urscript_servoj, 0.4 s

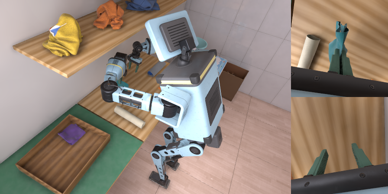R joints 105 39 -82 87 -97 82 136, 579 -207 123, 5 14 -99, 100 0 5, 57. L joints 115 20 -85 91 86 -94 81, 521 57 190, 3 0 -100, 18 -98 0, 3. Torso joints 399. Base. Camera -138 975 1149, 31 -65 -69, -85 -51 10
servoj([1.8301, 0.6844, -1.4230, 1.5136, -1.6843, 1.4332, 2.3770]) # right
rq_move(123) # right
servoj([2.0004, 0.3465, -1.4837, 1.5914, 1.5008, -1.6365, 1.4214]) # left
rq_move(249) # left
set_torso([0.399])
set_base([0.000, 0.000, 0.0000])

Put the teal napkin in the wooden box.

servoj([1.9973, 0.5310, -1.4480, 1.7474, 1.5199, -1.6622, 1.3711]) # left
rq_move(243) # left
